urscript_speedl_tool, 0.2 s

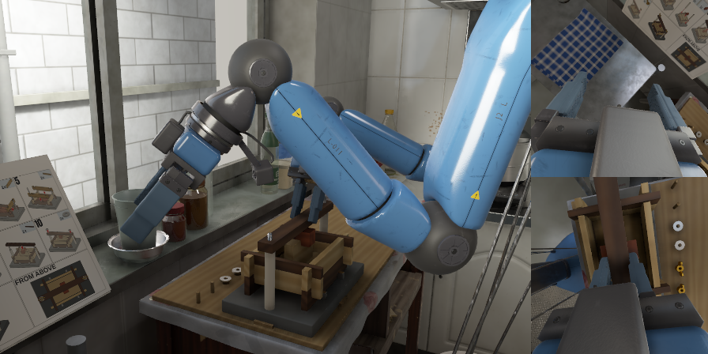R 82 322 956, -22 89 -40, -88 -1 47, 29. L -149 191 569, -64 76 -7, -11 0 99, 94. Base. Camera 496, 0 24 97, 100 -1 0

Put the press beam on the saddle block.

speedl(in_tool([-0.009, 0.001, 0.016, 0.00, 0.00, 0.00]), a=5) # right
rq_move(255) # right
speedl(in_tool([0.000, 0.000, 0.000, 0.00, 0.00, 0.00]), a=5) # left
rq_move(0) # left
set_base([0.000, 0.000, 0.00])
